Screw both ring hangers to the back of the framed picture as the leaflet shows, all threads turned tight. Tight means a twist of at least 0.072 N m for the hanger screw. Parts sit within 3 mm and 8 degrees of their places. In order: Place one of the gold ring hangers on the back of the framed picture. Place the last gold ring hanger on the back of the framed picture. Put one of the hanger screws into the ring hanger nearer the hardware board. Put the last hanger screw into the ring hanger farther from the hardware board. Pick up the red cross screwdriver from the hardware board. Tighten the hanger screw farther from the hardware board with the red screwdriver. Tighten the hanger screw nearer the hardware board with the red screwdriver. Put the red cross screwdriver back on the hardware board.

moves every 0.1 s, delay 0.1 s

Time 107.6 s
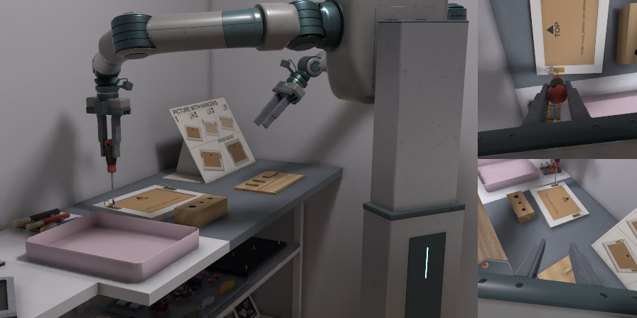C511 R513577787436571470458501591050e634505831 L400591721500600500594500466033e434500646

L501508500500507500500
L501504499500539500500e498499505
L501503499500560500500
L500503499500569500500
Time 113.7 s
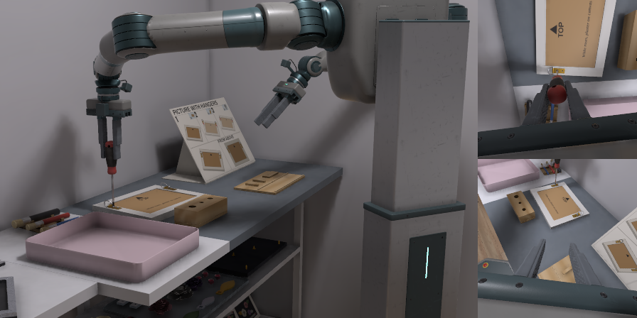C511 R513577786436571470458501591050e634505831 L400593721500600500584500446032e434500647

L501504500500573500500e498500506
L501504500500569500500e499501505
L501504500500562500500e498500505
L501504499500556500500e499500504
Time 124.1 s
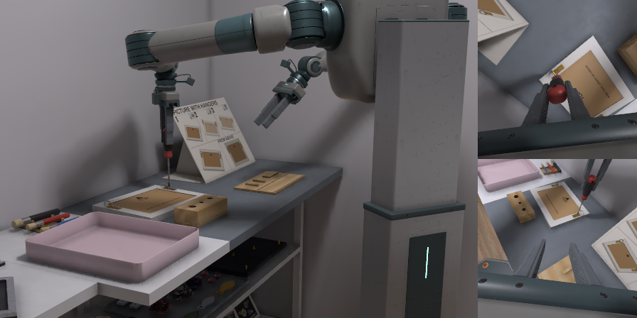C511 R513577786436571470458501591050e634505831 L435592778500600500535500406032e433511694

L502502500500573500500
L502502500500574500500
L502502500500574500500
L502502499500573500500
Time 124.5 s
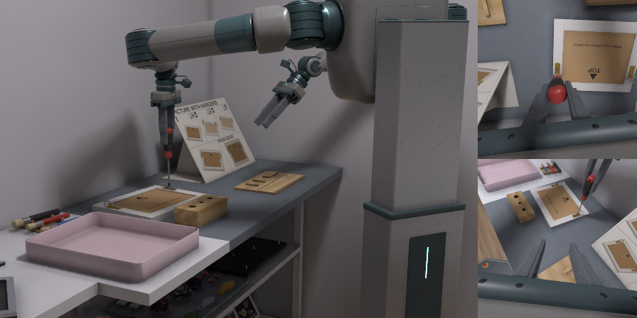C511 R513577786436571470458501591050e634505831 L435592779500600500453500412032e433510694

L502503499500573500500e501498506
L502503499500573500500
L502503499500573500500
L502503499500573501500
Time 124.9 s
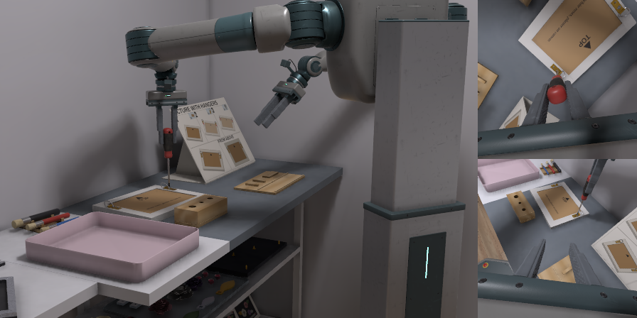C511 R513577787436571470458501591050e634505831 L436592779501600500401501487032e433508695

L503503499500574501500
L502503499500574501500
L502503498500574501500e500497504
L502503498500573500500
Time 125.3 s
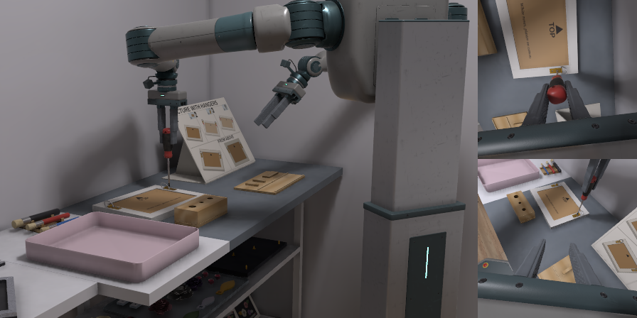C511 R513577786436571470458501591050e634505831 L436592779501600500418500557032e433508695

L502503497500573501500
L501503497500573501500
L501503497500573500500
L500503497500573500500
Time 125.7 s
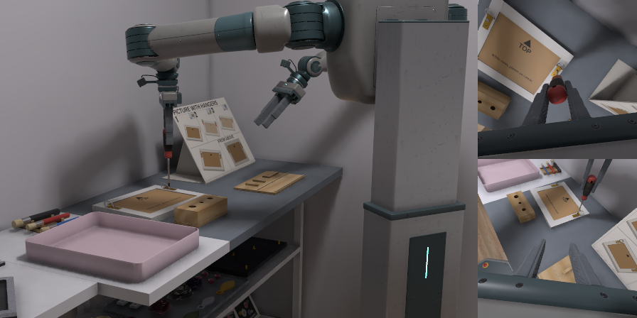C511 R513577786436571470458501591050e634505831 L436592778500600500499500600032e433507695

L500503497500572500500e500497501
L501503498500555501500
L501503498500532501500
hold
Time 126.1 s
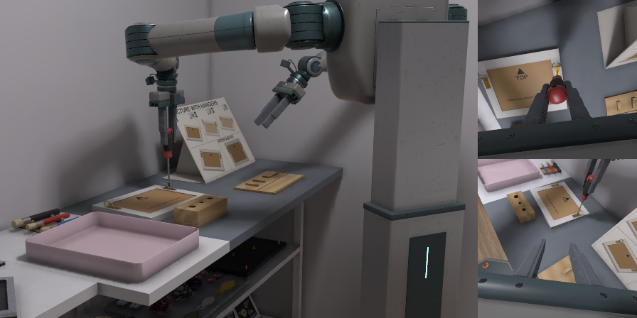C511 R513577786436571470458501591050e634505831 L436592778500600500561500579032e432506695

hold
hold
hold
L500498499500502500500
L500494500500499500500
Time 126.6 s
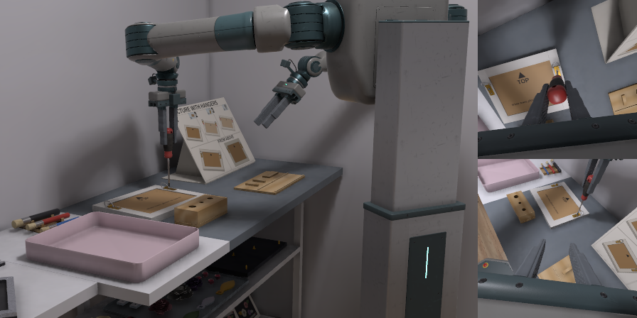C511 R513577786436571470458501591050e634505831 L436592778500600500563500577032e432506695

L500493500500479500500
L501493500500455501500
L502495500500437501500
L502497500500430500500
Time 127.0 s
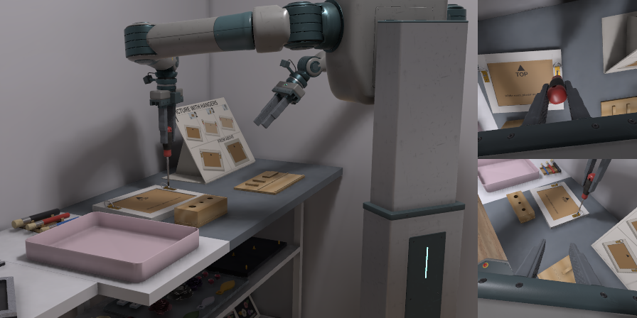C511 R513577787436571470458501591050e634505831 L436591778500600500528500596032e432506694

L502498500500428500500
L501499501500428500500e501500503
L501499501500428500500
L500498501500428500500
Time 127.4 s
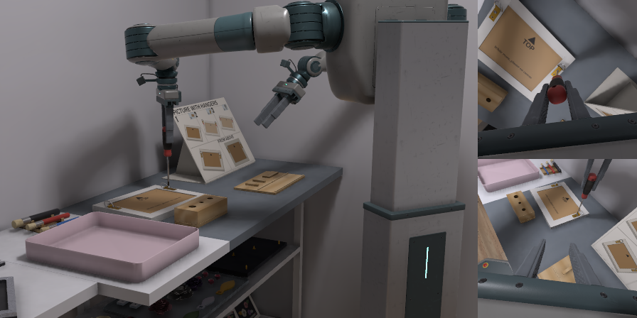C511 R513577787436571470458501591050e634505831 L436591779500600500447500585032e432506695

L501498500500428500500
L501498500500428501500
L501499499500428501500
L500499499500427501500
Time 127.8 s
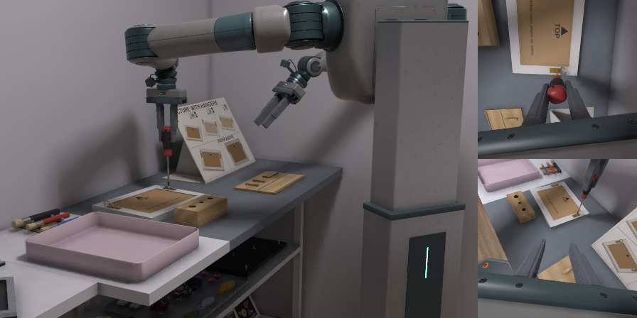C511 R513577787436571470458501591050e634505831 L436591779500600500401500516032e433507695

L500499499500427500500e501502503
L500498499500427500500
L501498499500428500500
L501498498500428500500
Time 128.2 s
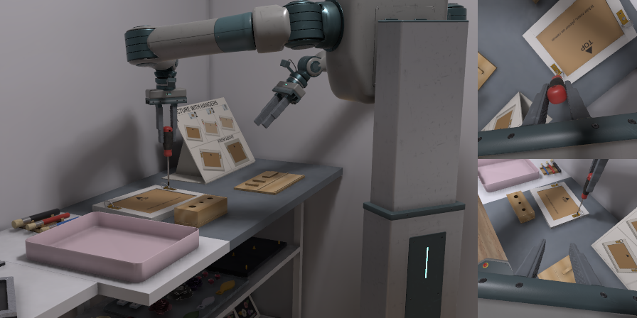C511 R513577787436571470458501591050e634505831 L435591779500600500417500445032e433508694

L501498498500428501500
L501499498500427501500e501503503
L502499498500427500500
L502498499500428500500
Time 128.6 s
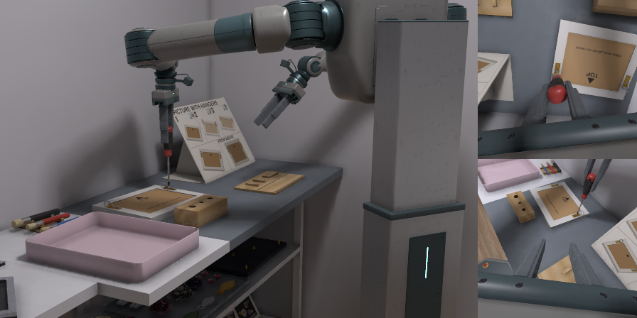C511 R513577787436571470458501591050e634505831 L435591778500600500497500400032e433509694

L502498499500428500500
L502498499500428500500e501503504
L502499498500430500500
L502503498500449500500
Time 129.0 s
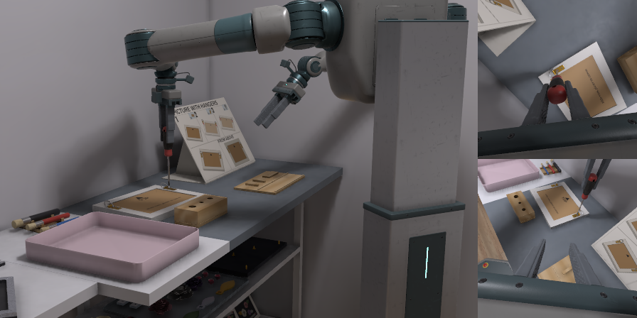C511 R513577787436571470458501591050e634505831 L435591778500600500573500431032e433510693

L502507499500474500500
L501507500500510500500
L501504500500541500500
L501503500500561500500e501499505
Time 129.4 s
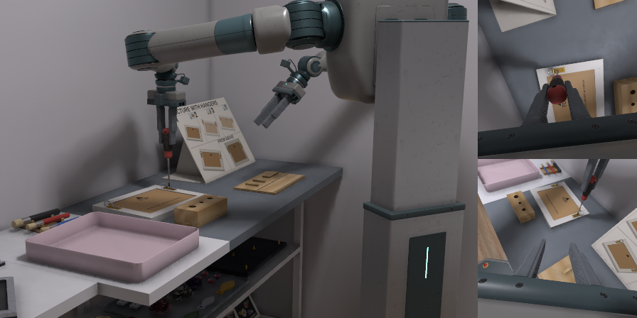C511 R513577786436571470458501591050e634505831 L435592778500600500576500435032e433511694

L501503500500570500500
L501503500500572500500
L501503500500573500500
L501503500500573500500e500497503
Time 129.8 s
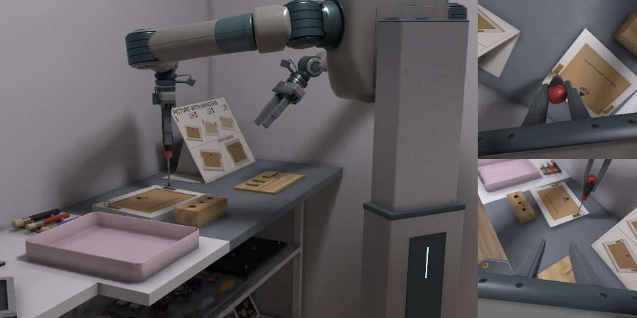C511 R513577787436571470458501591050e634505831 L435592778500600500505500400032e433510694

L502503500500573500500
L502503500500573500500
L502503499500574500500
L502503499500574500500
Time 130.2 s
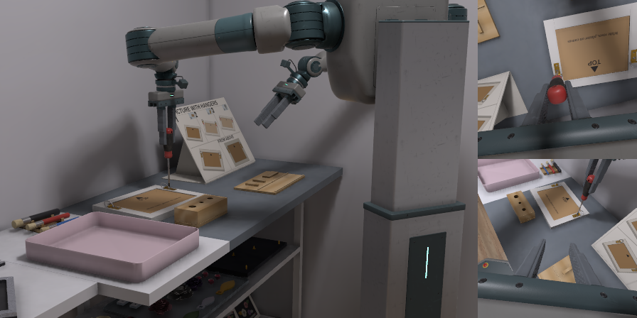C511 R513577786436571470458501591050e634505831 L435592779500600500428500430032e433509695

L502503499500574500500
L502503499500573500500e501499505
L503503499500573500500
L503503499500573501500
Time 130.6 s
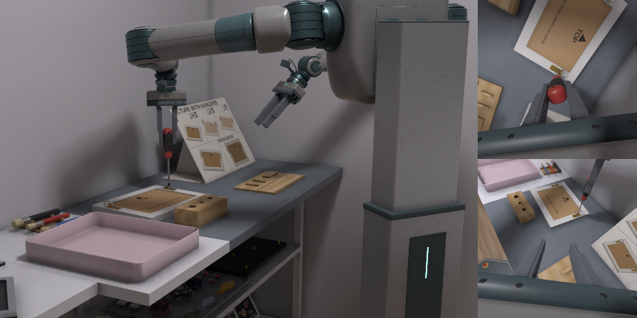C511 R513577786436571470458501591050e634505831 L436592779501600500400501508032e433508695

L503503498500573501500
L502503498500573500500e501499504
L502503498500573500500
L502503497500574500500
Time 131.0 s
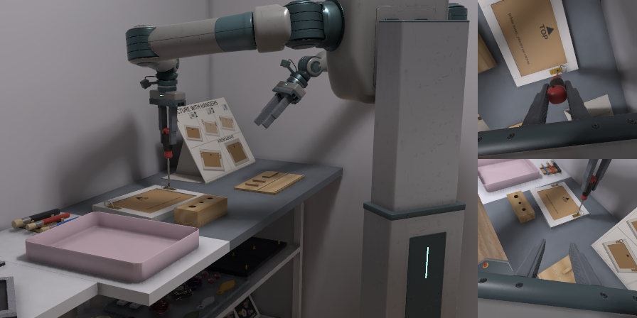C511 R513577787436571470458501591050e634505831 L436592779501600500440500580032e433507695

L502503497500574501500
L501503497500574501500
L501503497500573500500e500498502
L500503497500572500500
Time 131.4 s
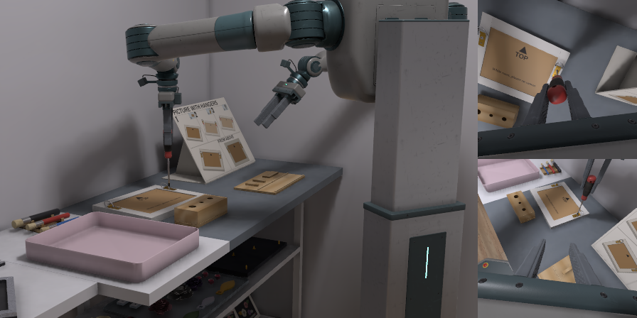C511 R513577786436571470458501591050e634505831 L436592778500600500521500598032e433507695

L500499498500555500500
L500495499
L500493499500496501500
L501493500500463501500
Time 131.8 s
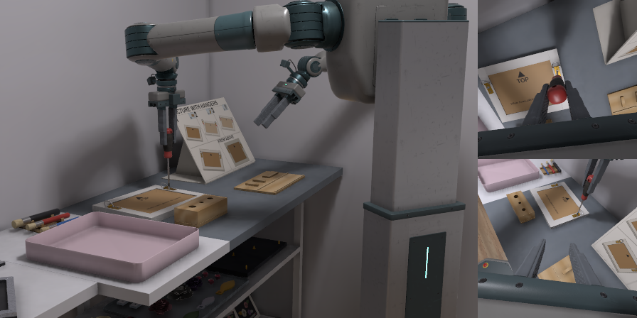C511 R513578787436571470458501591050e634505831 L436592778501600500562500579032e432506695

L502495500500441501500e501500505
L502497500500432500500e501501505
L501498500500429500500
L501499500500428500500
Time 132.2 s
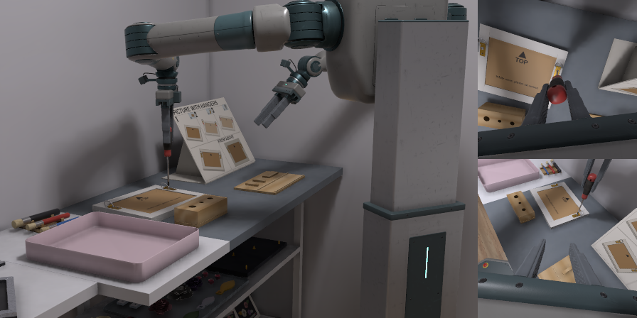C511 R513577786436571470458501591050e634505831 L436591778500600500501500600032e432506695

L501499500500428500500
L501499500500428500500
L501498500500428501500e501501504
L501498500500427501500
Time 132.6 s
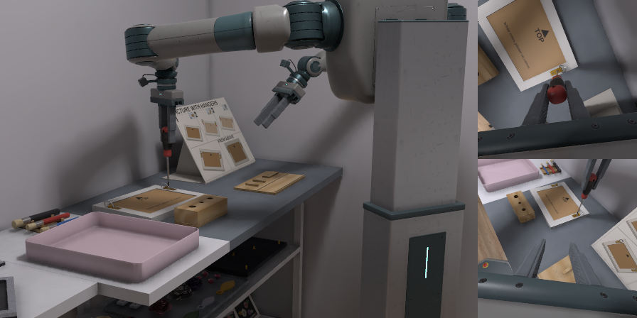C511 R513577787436571470458501591050e634505831 L436591778500600500419501559032e433507695

L501498500500427501500
L500499500501427500500
L500499499501428500500
L500499499500428500500e501503504
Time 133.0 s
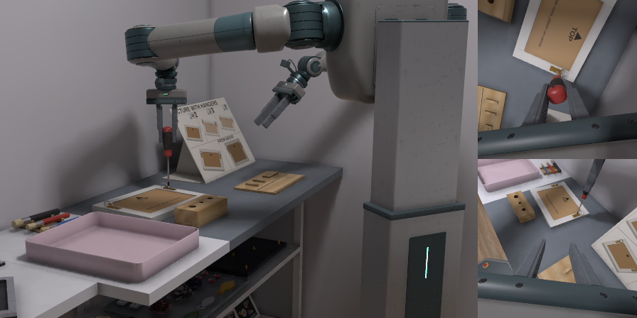C511 R513577787436571470458501591050e634505831 L435591779500600500402500478032e433508694

L501498499500428500500
L501498499500427500500
L501498498500427500500
L501498498500428500500e501502504
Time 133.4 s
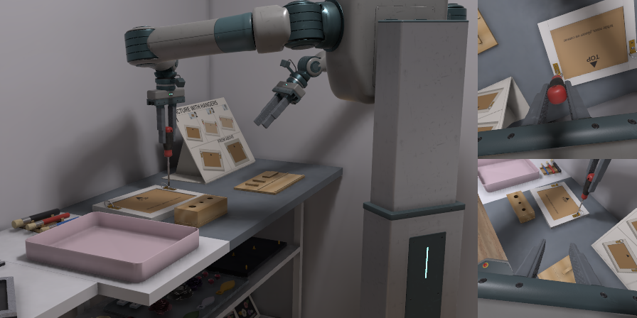C511 R513577787436571470458501591050e634505831 L435591779500600500443500418032e433508694

L501498498500428500500
L502499498499428500500
L502499498499427500500
L502498499500427500500e501503504
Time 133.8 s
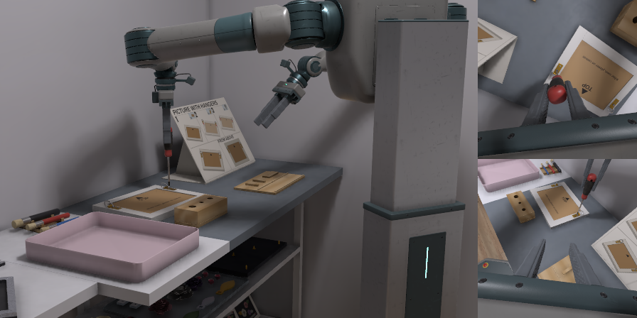C511 R513577787436571470458501591050e634505831 L435591778500600500534500406032e433509694

L502498499500428501500
L502498499500445500500
L502498499500468500500
hold
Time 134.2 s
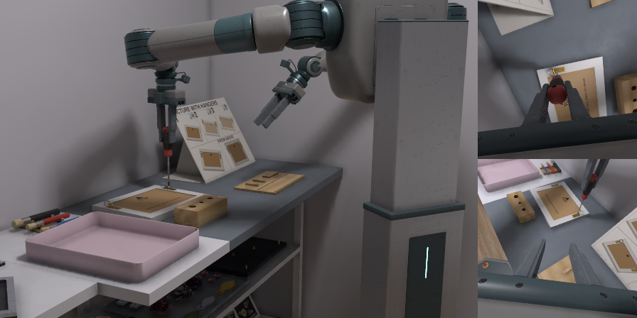C511 R513577787436571470458501591050e634505831 L435591778500600500586500448032e433510693

L501499499500496500500
hold
hold
L502503499500503500500
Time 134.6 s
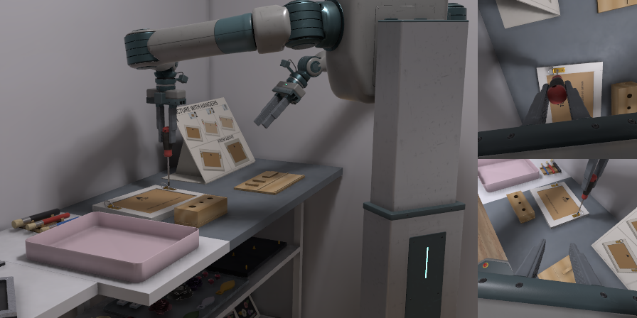C511 R513577787436571470458501591050e634505831 L435591778500600500587500451032e433510693

L502507499500510500500
L502507499500529500500
L501504500500549500500
L501503500500563500500e500497504
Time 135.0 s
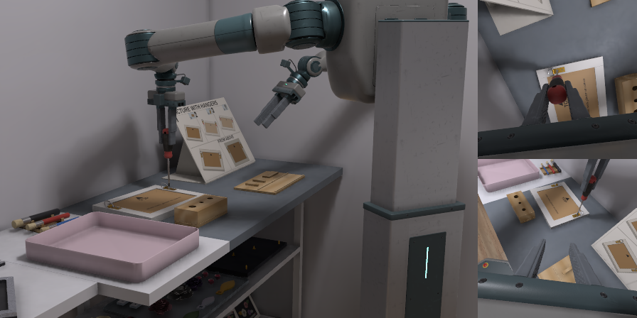C511 R513577786436571470458501591050e634505831 L435592778500600500571500429032e433510694

L501503500500569500500
L501503500500571500500
L501503500500572500500
L502503499500572500500
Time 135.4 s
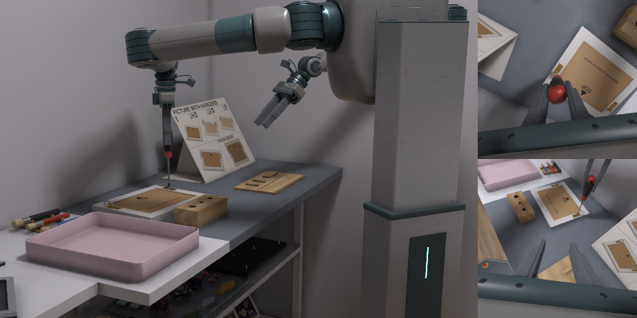C511 R513577787436571470458501591050e634505831 L435592778500600500508500400032e433509694

L502503499500572500500
L502503499500572500500e501498505
L502503499500572500500
L502504499500572500500
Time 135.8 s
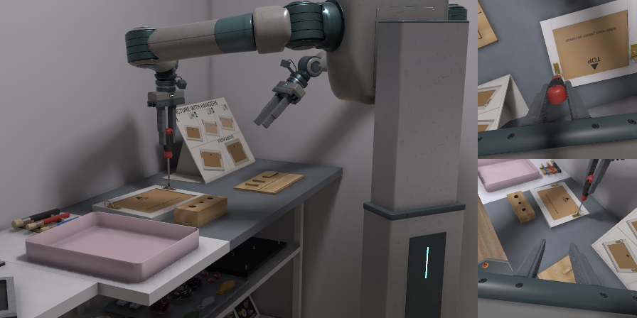C511 R513577786436571470458501591050e634505831 L435592779500600500431500427032e433509694

L502504500499572500500
L502504499499572500500
L502504499500572501500
L503504498500572500500e500497503
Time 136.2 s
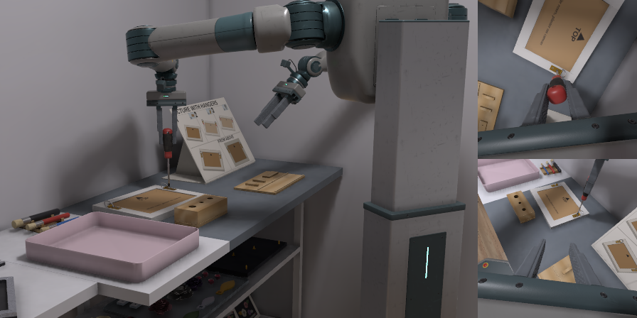C511 R513577787436571470458501591050e634505831 L436592779500600500400500503032e433508695

L502504498500572501500
L502504498500572501500
L502504498500572501500
L502504497500572500500
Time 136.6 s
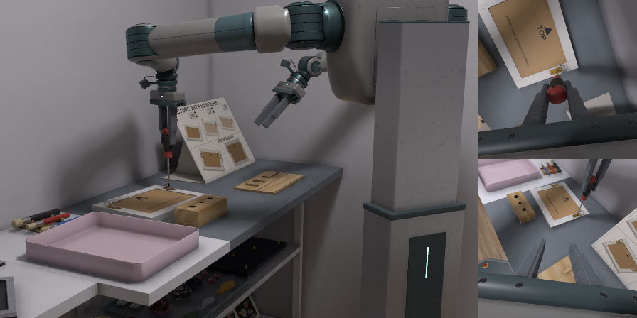C511 R513577786436571470458501591050e634505831 L436592779500600500435500576032e433507695

L501504497500572500500
L501504497500572500500
L501504497500572501500e501499504
L501503497500569501500e501498504
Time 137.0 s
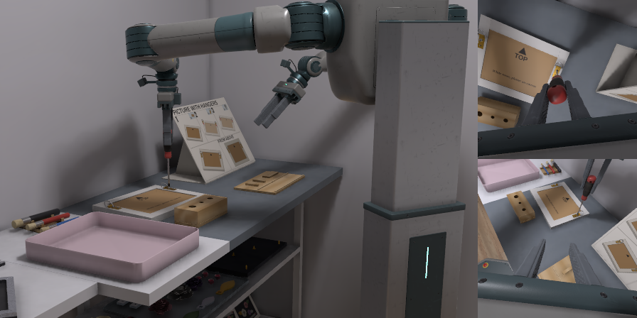C511 R513577786436571470458501591050e634505831 L436592778501600500513500599032e433507695

L500499498500552501500
L500495499500528500500
L500494499500492500500
L501494500500460500500
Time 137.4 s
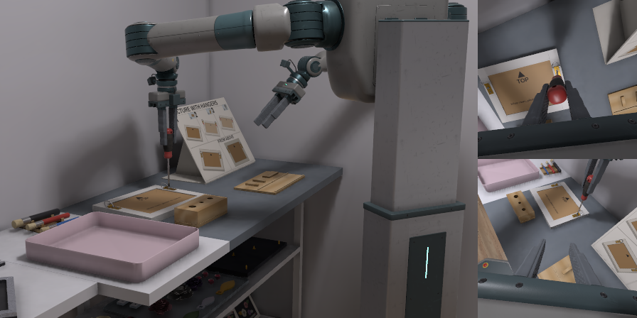C511 R513578787436571470458501591050e634505831 L436592778501600500559500581032e432505695

L501495500500439501500
L502497500500431501500e501502506
L502498501500429500500
L501498501500428500500
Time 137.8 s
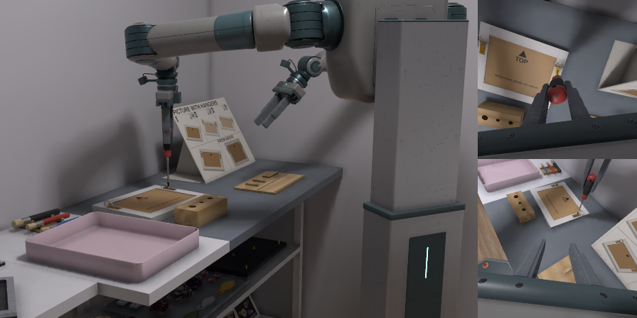C511 R513577786436571470458501591050e634505831 L436591778500600500489500599032e432506695

L500498500500428500500
L500499500500428500500e501501504
L501498500500428500500
L501498500500428501500
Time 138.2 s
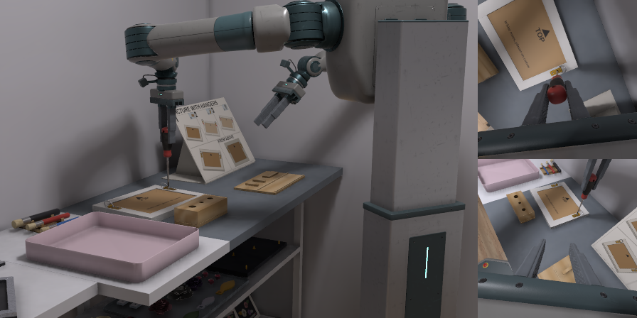C511 R513577787436571470458501591050e634505831 L436591779501600500418501557032e433506695

L501498499500427501500
L500499499500427501500
L500499499500427500500e501503503
L501499499500428500500
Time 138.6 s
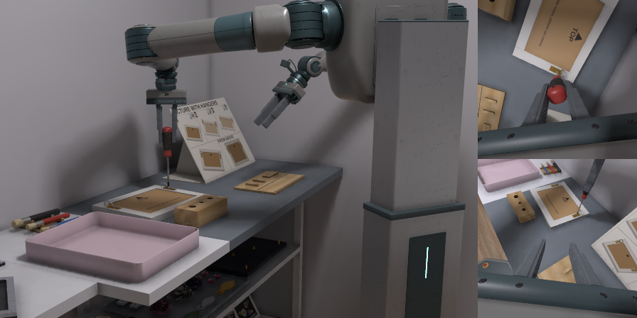C511 R513577787436571470458501591050e634505831 L435591778500600500403500476032e433507695

L501498499500428500500
L501498498500428500500
L501498498500428501500e500501501
L501499498500427501500
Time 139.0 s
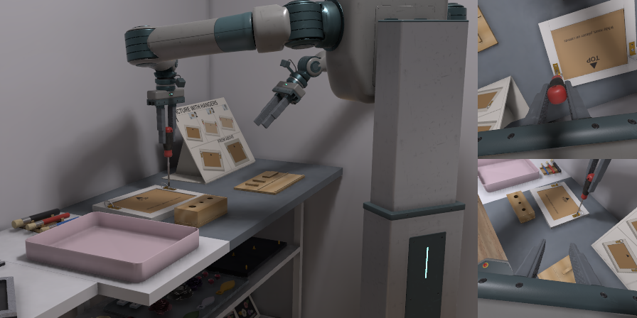C511 R513577787436571470458501591050e634505831 L435591778500600500454500411032e433508694

L502498498500427500500
L502498498500427500500
L502498498500428500500
L502499499500428500500e501501502
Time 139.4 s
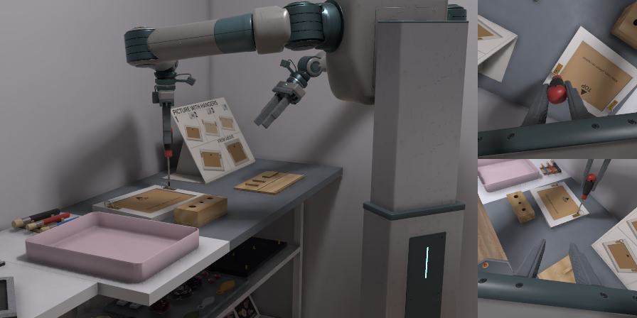C511 R513577787436571470458501591050e634505831 L435591778500600500527500404032e433509694

L502499499500429500500
L502503499500447500500
L502507499
L501507499500507500500
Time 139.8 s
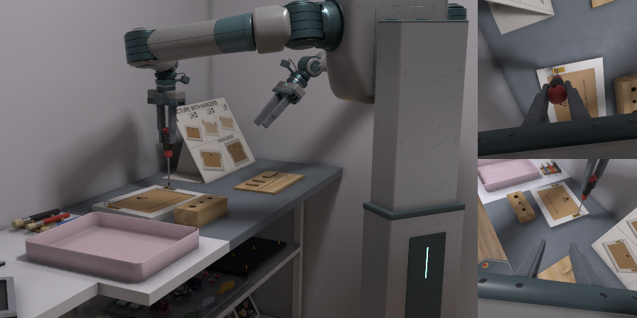C511 R513577787436571470458501591050e634505831 L435592778500600500586500448032e433509693

L501504500500538500500
L501504500500560500500
L501504500500569500500
L501504500500573500500
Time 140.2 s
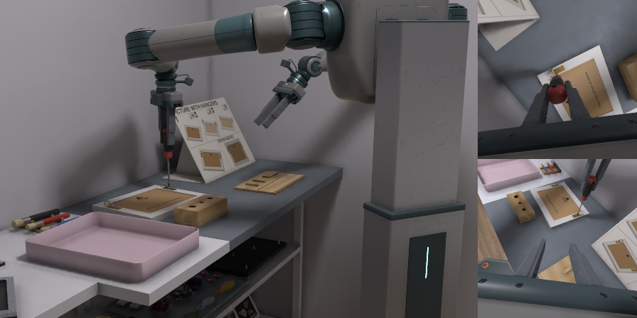C511 R513577786436571470458501591050e634505831 L435592778500600500556500417032e433510694

L501504500500573500500e501499506
L501504500500574500500e501498506
L501504500500573500500e501499506
L502504499500574500500e501500506
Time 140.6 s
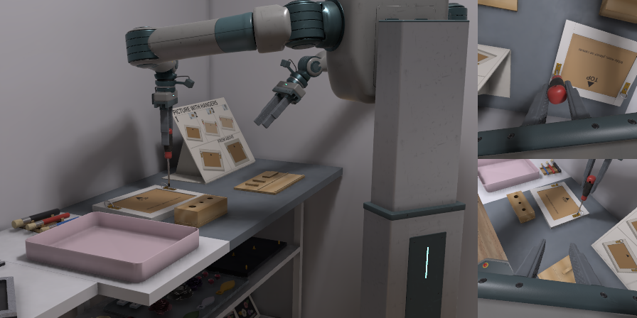C511 R513577786436571470458501591050e634505831 L435593779500600500475500403032e433509694

L502504499500573500500e501500505
L502504499500574500500e501500505
L502504499500573500500e501501506
L502504499500573500500e501501506
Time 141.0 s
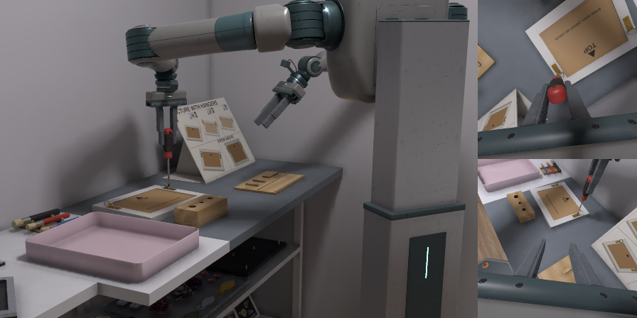C511 R513577786436571470458501591050e634505831 L435593779500600500411500455032e433508695

L502504499500573500500e501501506
L503504499500574500500e501500505
L503504498500574501500e501500505
L503504498500574501500e501500504
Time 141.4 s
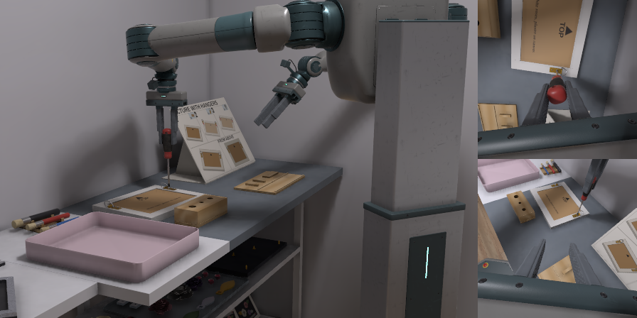C511 R513577786436571470458501591050e634505831 L436593779501600500407501537032e433507695

L502504497500573500500e500499502
L502504497500573500500
L502504497500574500500
L501504497500574500500
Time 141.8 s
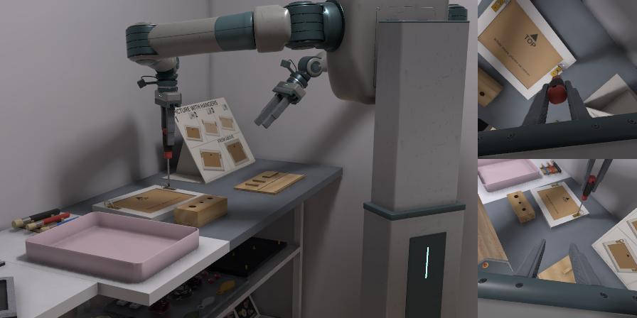C511 R513577786436571470458501591050e634505831 L436593779500600500476500597032e433506695

L501504497500574500500
L501504497500572500500
L501504497500556501500e501500503
L501504498500534501500e501500504
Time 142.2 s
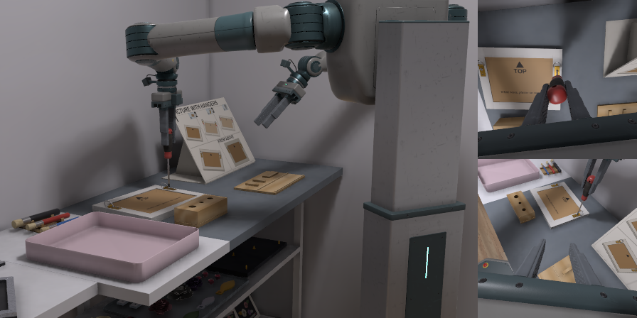C511 R513577786436571470458501591050e634505831 L436593778500600500553500585032e432506695

Le501500504
hold
hold
hold
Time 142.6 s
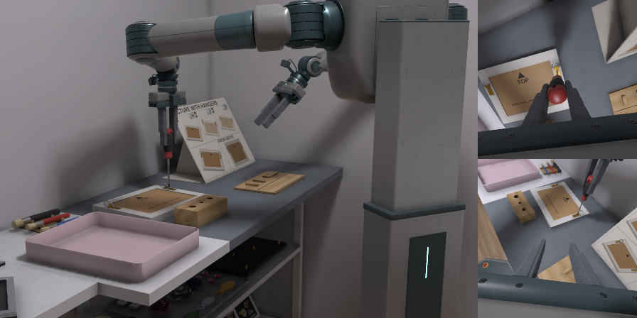C511 R513577786436571470458501591050e634505831 L436593778500600500563500578032e432505695

L501499499500502500500
L500495499500499500500
L500494499500479500500
L501494500500455501500
L502496500500438501500
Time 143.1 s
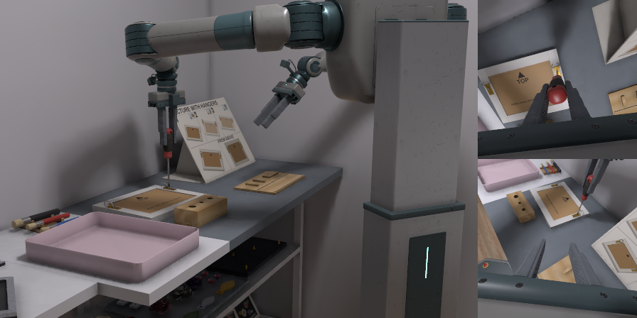C511 R513578787436571470458501591050e634505831 L436592778501600500553500585032e432505695

L503497500500431501500e501501504
L501498500500428500500
L500498501500428500500
L500499501501427500500
